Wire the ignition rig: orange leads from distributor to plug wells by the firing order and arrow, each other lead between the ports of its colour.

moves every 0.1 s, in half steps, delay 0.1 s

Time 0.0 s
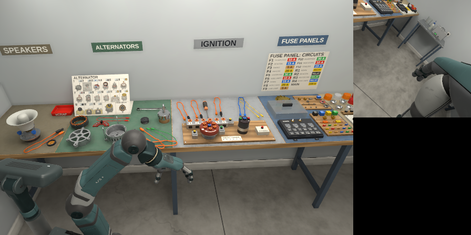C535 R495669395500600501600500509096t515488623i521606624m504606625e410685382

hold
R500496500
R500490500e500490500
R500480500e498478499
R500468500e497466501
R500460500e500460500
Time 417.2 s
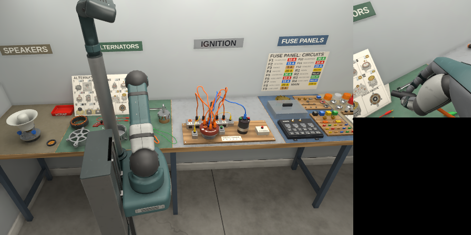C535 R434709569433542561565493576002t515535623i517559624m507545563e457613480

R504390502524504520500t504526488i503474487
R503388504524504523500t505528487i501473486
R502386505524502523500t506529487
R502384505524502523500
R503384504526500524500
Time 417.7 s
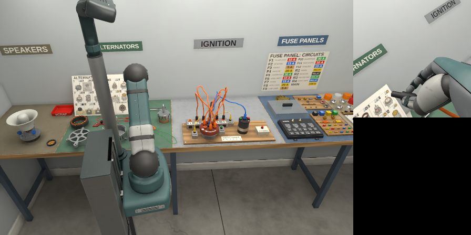C535 R435677571430514570569490572001t514536623i517559624m507545563e459601470

R505384504526500524500
R510384507527500526500
R516386508527498526500
R522388509529498527500
R531390509529498527500
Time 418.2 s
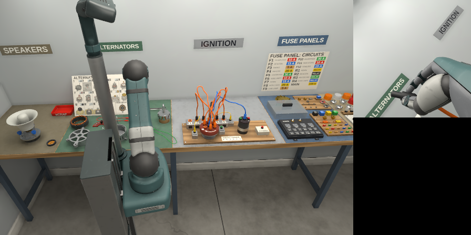C535 R438644572430479568571490570001t514536623i517559624m507545563e461594461

R541394507528500525500t506529486i504472486
R555410496525502521500
R570430483521504517500
R581454470514508511500
R584474463510512507500
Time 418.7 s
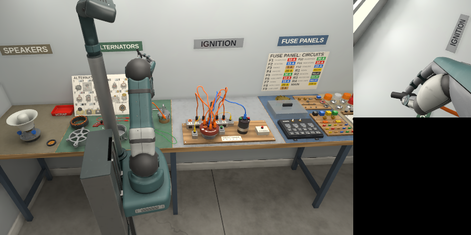C535 R452618571438451562574489566000t515537623i517557624m507545563e465590457

R584486460506512505500t507530486i504472486
R579492460503514504500
R579494460502514501500
R574494462504514502500
R544496477t506530486i505471485
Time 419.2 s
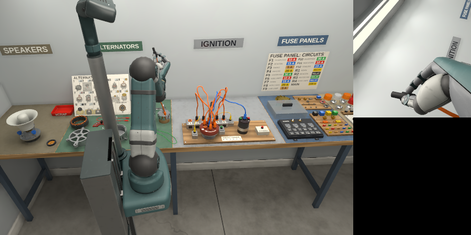C535 R474615560448447567582489555000t516537623i517558625m507545563e471586449

R517500493
Rt504527488i505473486
R502500501500500500500t503520492i504479491m500500499
Rt502513496i502486495
hold
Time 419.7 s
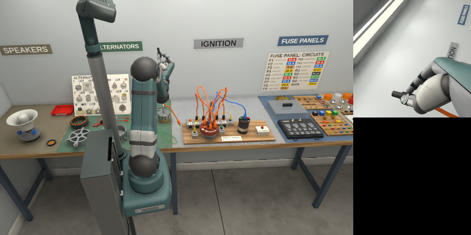C535 R478615559450446567584489553000t517537624i516558625m507545562e472586448

hold
Rt501514495
hold
hold
hold
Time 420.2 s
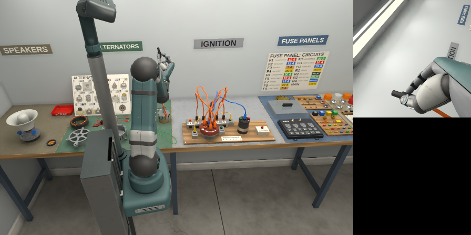C535 R478615559450446567584489553000t517537624i516558625m507545562e472586448

hold
hold
hold
hold
hold
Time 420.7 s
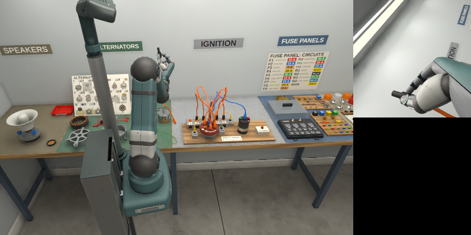C535 R478615559450446567584489553000t517537624i516558625m507545562e472586448

hold
hold
Rt500514495i503485494m500500501
hold
hold
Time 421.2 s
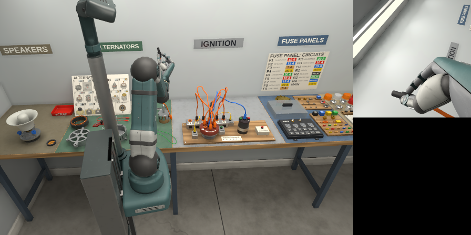C535 R478615559450446567584489553000t517537624i516558625m507545562e472586448

hold
hold
hold
hold
hold
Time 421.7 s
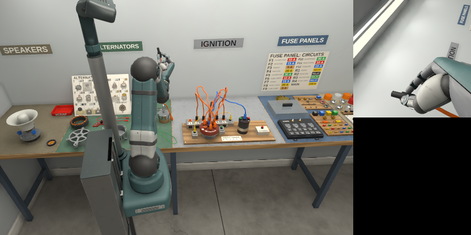C535 R478615559450446567584489553000t516537624i517558625m507545563e472586448

hold
hold
hold
hold
hold
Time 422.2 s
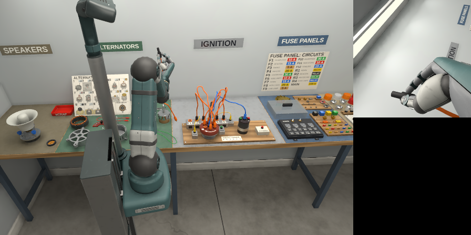C535 R478615559450446567584489553000t516537624i517558625m507545563e472586448

hold
hold
hold
hold
hold
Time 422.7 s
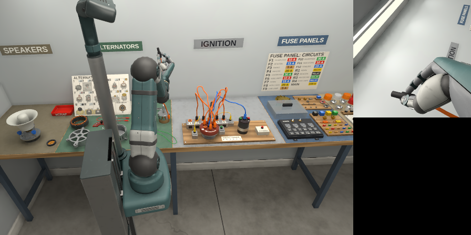C535 R478615559450446567584489553000t516537624i517558625m507545563e472586448

hold
hold
hold
hold
hold
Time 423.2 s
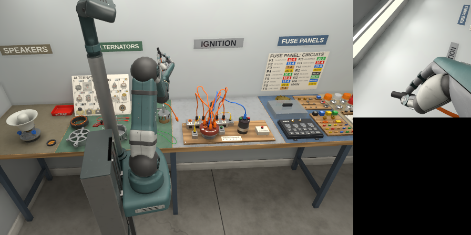C535 R478615559450446567584489553000t516537624i517558625m507545563e472586448

hold
hold
hold
hold
hold
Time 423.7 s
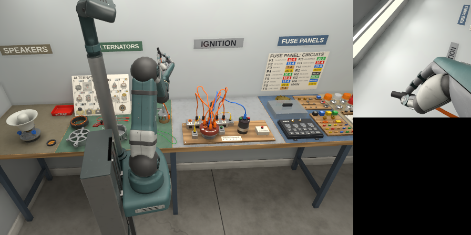C535 R478615559450446567584489553000t516537624i517558625m507545563e472586448

hold
hold
hold
hold
hold
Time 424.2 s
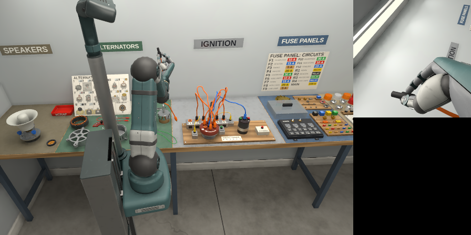C535 R478615559450446567584489553000t516537624i517558625m507545563e472586448

hold
hold
hold
hold
hold
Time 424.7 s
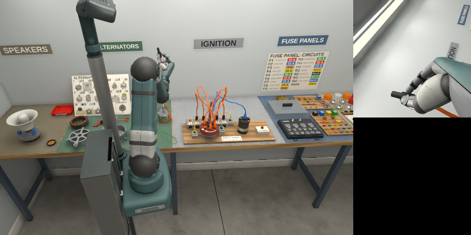C535 R478615559450446567584489553000t516537624i517558625m507545563e472586448

hold
hold
hold
hold
hold
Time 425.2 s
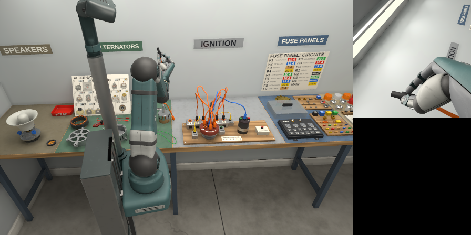C535 R478615559450446567584489553000t516537624i517558625m507545563e472586448

hold
hold
hold
hold
hold
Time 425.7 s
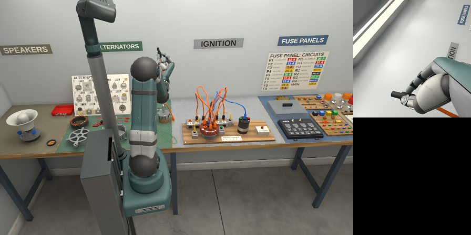C535 R478615559450446567584489553000t516537624i517558625m507545563e472586448

hold
hold
hold
hold
hold
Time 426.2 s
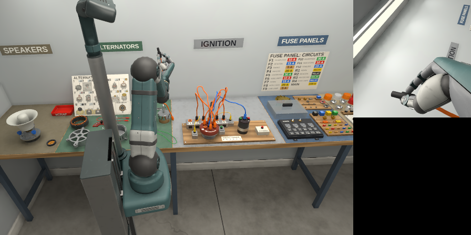C535 R478615559450446567584489553000t516537624i517558625m507545563e472586448

hold
hold
R471514524500494500500
R441530549498488499500
R430538562496488498500
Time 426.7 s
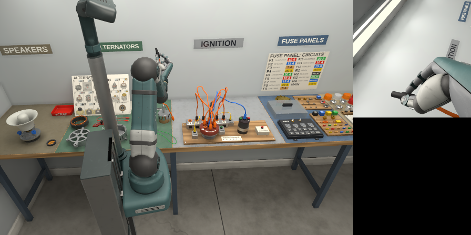C535 R474617562448446566582489556000t516537624i517558625m507545563e472587450

R431540560497488496500t501515495i502482493
R438548550497490496500t502518493i503479491
R447562541496492498500t502522492i504477489
R457576530493494497500t503525490i505474488
R466586519490498493500t502518494i504481492m500500499
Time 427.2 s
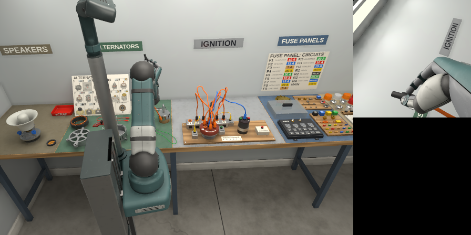C535 R457631576440449562576489564000t516536624i516557625m507545563e467597466

R471588506488498492500t501513495i502485494
R472590498485498490500i501486494
R470590492481500489500t501510497i498495498m500500501
R470588488479500488500t502511496i501494498
R471588486478500485500t501500502i499504503m499498512
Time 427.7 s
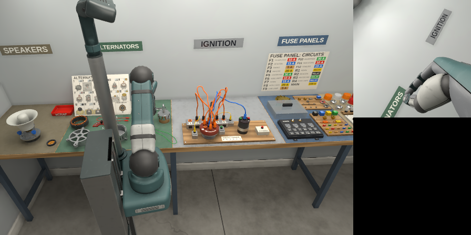C535 R449657577436464568575492566000t514541623i517551623m507545562e464606475

R473588487479500483500t501501501i500502502
R475588488476500482500i500500502
R476588486473500478500i500497500
R476582486476498477500t502511496i502489496m500501500
R486548491485498486500t503524490i504477489m501500497
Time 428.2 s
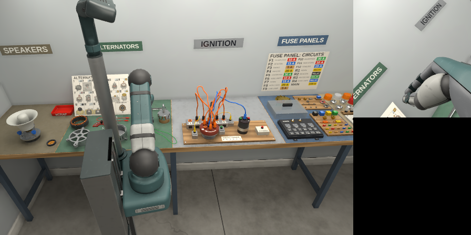C535 R442682573432492573573493568000t515541624i517553626m506543574e461611479

R496512498t503522491i504480490
Rt502513495i502489495m500500497
R501500498500500500500t502503499i501497499m500500497
R500500500t502501499i501499500m500500497 B498500497
Rt501501499i500499500m500500497 B495500490
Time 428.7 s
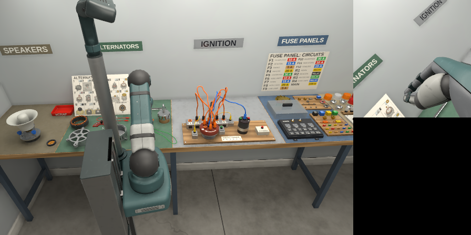C535 R441687573431498573573493568000t514543624i518553625m506544569e460612480

B490500480
R501498498i500498499 B485500471
B480501463
Rm500500501 B477501456
R503500499 B473501449
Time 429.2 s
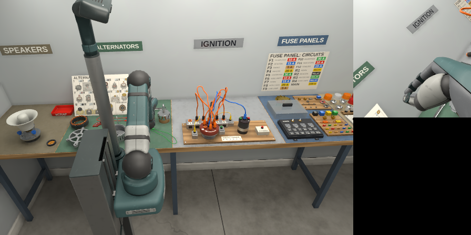C535 R451687572439498579579493560000t514542623i517553625m506544567e460612478

B470502443
B467502436
B464502433
R500500500500500500500 B462503428
R500500500 B460503423
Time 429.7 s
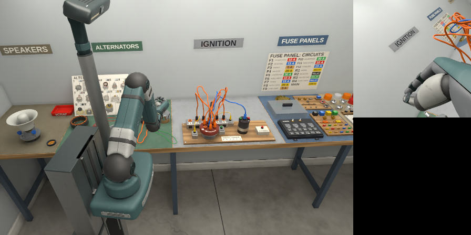C535 R471687566460498592592494540000t514542623i517554625m506544568e458612473

B459503422
B458503421
B458503420
B458503420
B459503422
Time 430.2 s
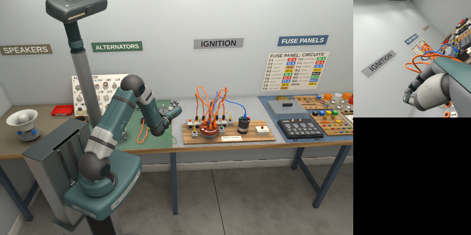C535 R495687552490498599599493510000t514542623i517554625m506544568e455612468

Rt501503499 B461503424
B462503427
B464503432
B467503438
Ri500497499 B470502444
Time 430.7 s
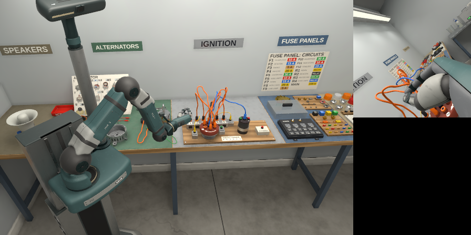C535 R513687534518498598598493482000t514542623i517554625m506544568e450612464

B473502451
R500500500 B477502457
B482502465
R500500500 B486501474
B490501482
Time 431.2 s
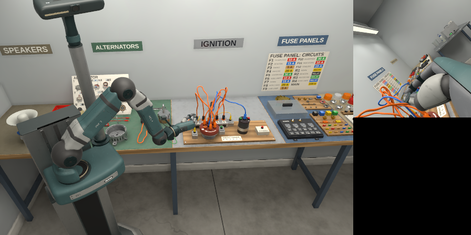C535 R520687521534498594594493465000t514542623i517554625m506544568e446612462

B495501489
R499498502 B498501497
B495501509
B489501523
R496500505 B482501540
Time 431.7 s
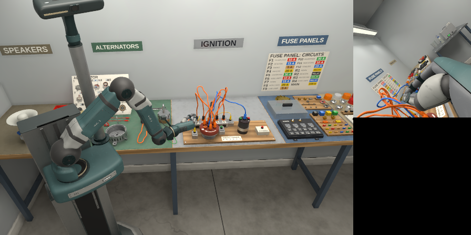C535 R519687522535497594593494465000t514542623i517554625m506544568e444612464

R496500505 B477500555
R497500501500500500500 B473499568
B470499576
R497498501 B467498580
B467498583
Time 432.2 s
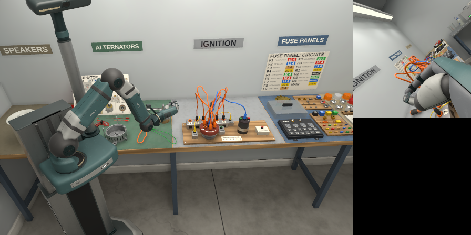C535 R489687560515498599599494485000t514542623i517554625m506544568e430612485

R497500501 B468498581
B470498575
B473498568
R501498498 B477498557
B482498544
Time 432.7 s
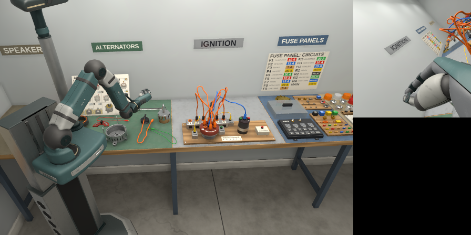C535 R443687597489498599599493511000t514542623i517554625m506544568e405612510

Rt501502499 B488499529
R504500497
hold
R504500497
hold
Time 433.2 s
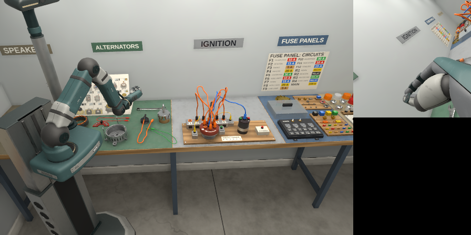C535 R430687605482497598598494518000t514542623i517553625m506544568e395612516

hold
Ri500498499
hold
hold
hold
R505536489480502499500t501501500i501499500
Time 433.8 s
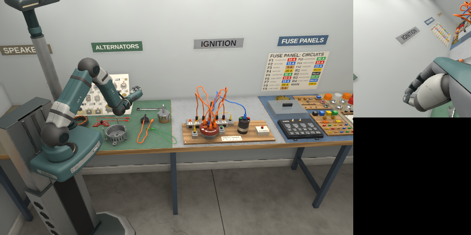C535 R430687604482498598598494518000t514542623i517553625m506544568e395612516

R514572480459504498500t501494501i500506501m500500502
R516584477452502499500t501484501i499515501m500501504
R516582477452500499500t500481500i498517500m500500506
R517584479452498499500t500486500m500499504
R519584480453498502500m500500502
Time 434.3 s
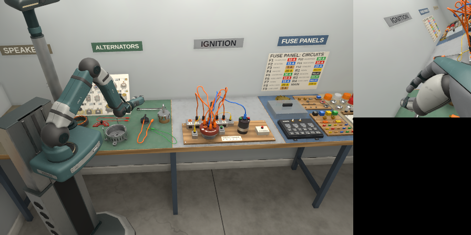C535 R433705600484530594599498517010t515530624i516565626m506544572e397612515

R519582480454496502500i499502500m500500501
R516580481462494501500
R511572487475496501500
R505564494488498501500
R504556497496500500500t500501500
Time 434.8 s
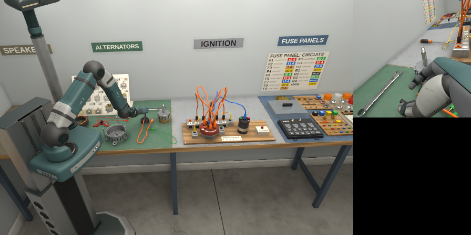C535 R437729595481561577598505520020t515523624i515571626m506543574e401617517

R503546499
R501526498
R501508498
hold
hold
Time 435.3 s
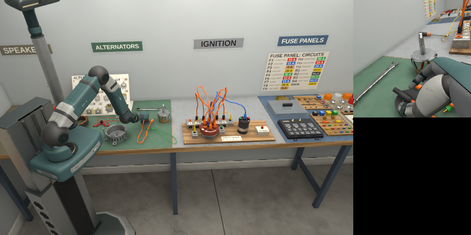C535 R437739594481563576598506520019t515523624i515571626m506543574e403624520

R508510511
R517522519
R515526520
R510524516
R504518511
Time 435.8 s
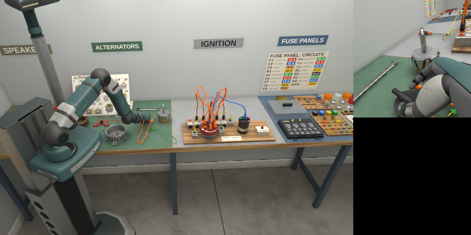C535 R440743598481563575598506520019t515523624i515571626m506543574e405629522

R499514506
R500508504500500500500
R500504500
hold
hold
Rt500504500i500495500
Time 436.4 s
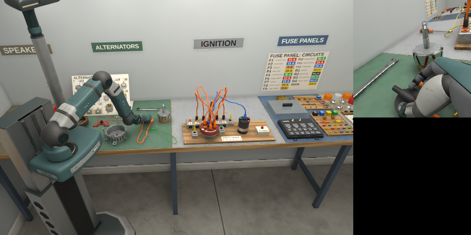C535 R440746600481563576598506520019t515523624i515571626m506543574e405632523

hold
hold
Rt500503500i500495500
Rt500503500i500495500
Ri500495500
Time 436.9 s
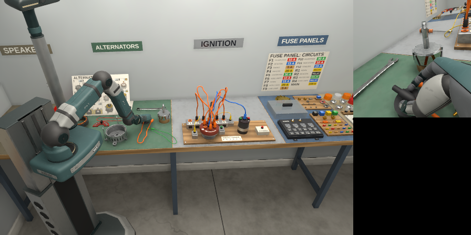C535 R440746599481563575598506520012t515528624i515566626m506543574e405632523

Rt500503500i500495500
Rt500503500i500498500
Ri501495498
Rt501512497i502486495m500500497
Rt501517494i503481492
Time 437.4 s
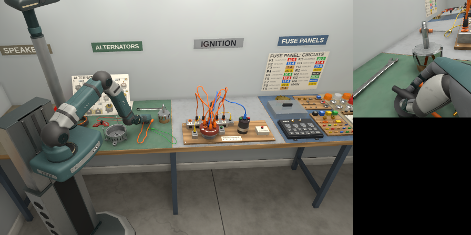C535 R440746599481563575598506520008t515530624i516561625m506544574e405632523

Rt501514495i502486495m500500497
Rt501514496i502486496m500500497
Rm500500497
Rm500500497
Ri503485495m500500497
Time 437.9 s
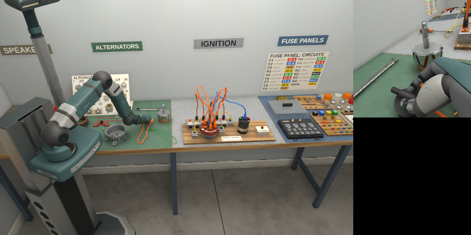C535 R440746600481563575598506520005t515531624i516559626m506544570e405632523

hold
Rt502514496m500500497
hold
R500496500m500500497
R500474500
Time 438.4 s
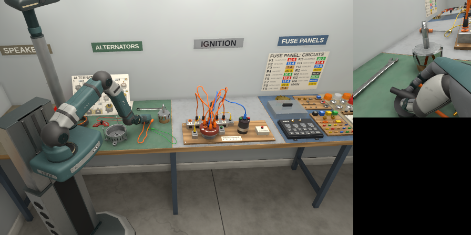C535 R440746600481563575598506520005t515531624i517559626m507544566e405632523

R499450497501500498500
R495432496505500498500m500501498
R492422494511500496500
R490410493518502495500
R488400492522502495500t503515495i501484494
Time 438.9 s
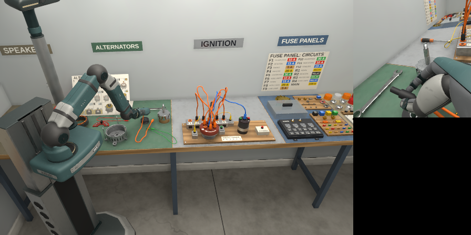C535 R439729598482559579598503520006t515531624i517559626m507545563e403621519

R486396491525502494500t504519494i502481492
R486398491526502492500t504522492i503478490
R487398494528502493500t504525490i505475488
R488396492530502497500t504528488i505473486
R489392490533502500500t505530487i502470484
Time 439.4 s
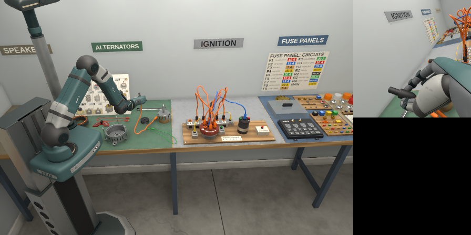C535 R436700597487538591598493517005t515532623i519559626m507545563e397607510

R491390491535502501500
R493390492537502502500
R493388492537500502500
R495388493539500503500
R497388492539498503500
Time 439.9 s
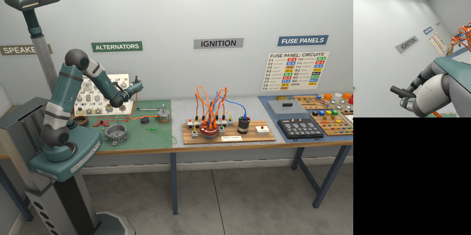C535 R435668594488506599599490512004t516533623i516559625m507545563e391596501

R501392489539498503500
R506394487539498501500
R512396488539498501500
R520400487537498502500
R528404484535498501500
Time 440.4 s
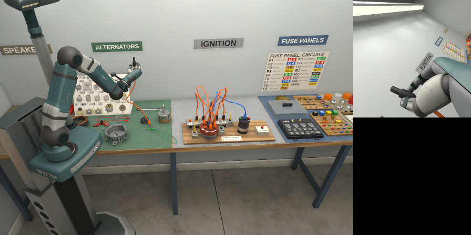C535 R436637591487470594599488510004t516533623i516559625m507545563e387590493

R537414478533500500500
R552430470529504501500
R567448463522508500500
R575470461514512498500
R578486458511514496500
